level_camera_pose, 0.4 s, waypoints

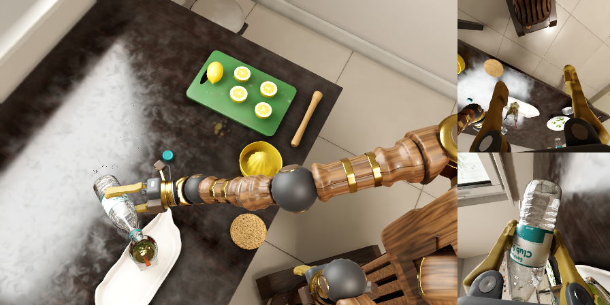R -174 1109 361, -97 20 -12, 23 91 -34, 57. L 261 957 119, 0 100 0, 28 0 -96, 100. Camera 1222, 9 91 41, 100 -10 0
R456777340403520488523591466057 L565739280500600500528500404100

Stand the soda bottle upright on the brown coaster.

R458774341404523487526587459053
